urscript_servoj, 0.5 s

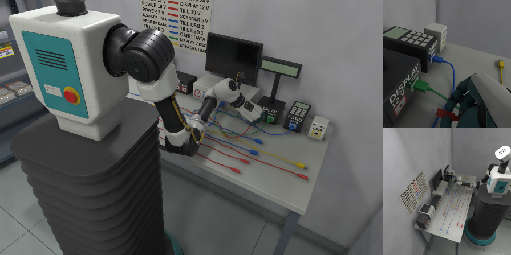R joints 14 8 86 -34 -82 110, 496 -408 48, 46 -9 -88, -19 -98 0, 1, tips 18 35 106, 19 56 108, 7 45 63, -10 42 56, -22 42 51. Torso joints 433. Base. Camera -501 -496 695, 75 29 -59, 38 -92 3
servoj([0.2359, 0.1450, 1.4967, -0.5930, -1.4240, 1.9154])
rq_move(253)
set_thumb([0.018, 0.035, 0.106])
set_index([0.019, 0.056, 0.108])
set_middle([0.007, 0.045, 0.063])
set_ring([-0.010, 0.042, 0.056])
set_little([-0.022, 0.042, 0.051])
set_torso([0.433])
set_base([0.000, 0.000, 0.0000])

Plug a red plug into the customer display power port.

servoj([0.4054, 0.1363, 1.1723, -0.6189, -1.3120, 1.9920])
rq_move(255)
set_thumb([0.019, 0.044, 0.101])
set_index([0.021, 0.046, 0.102])
set_middle([0.007, 0.044, 0.063])
set_ring([-0.010, 0.043, 0.056])
set_little([-0.021, 0.042, 0.051])
